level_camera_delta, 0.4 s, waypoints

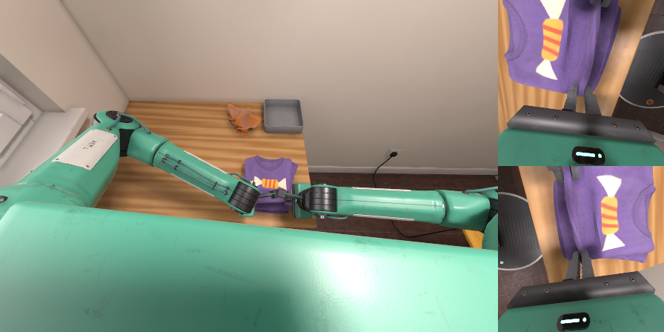R 147 697 248, -26 92 30, 2 -31 95, 5. L 3 696 253, 8 95 31, -3 31 -95, 15. Base. Head 6 60. Camera 765, 0 87 50, 100 0 0

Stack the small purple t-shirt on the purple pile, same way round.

R500502494496500499518 L500500492496500500508 B500500500
